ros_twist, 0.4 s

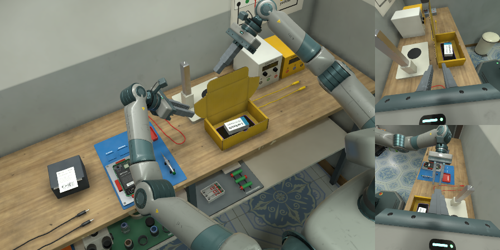R 753 -115 283, 5 75 -66, 100 -7 -1, 0. L 757 22 147, -5 -74 -67, -100 7 0, 29. Base. Camera -54 480 1081, 59 -33 -74, -54 -84 -6

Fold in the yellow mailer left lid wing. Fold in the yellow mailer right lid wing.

right_twist: {linear: {x: 0.013, y: 0.002, z: -0.071}, angular: {x: 0.00, y: 0.01, z: 0.01}}
right_gripper: {position: 0.000}
left_twist: {linear: {x: 0.000, y: 0.000, z: 0.000}, angular: {x: 0.00, y: 0.00, z: 0.00}}
left_gripper: {position: 0.029}
cmd_vel: {linear: {x: 0.000, y: 0.000}, angular: {z: 0.000}}
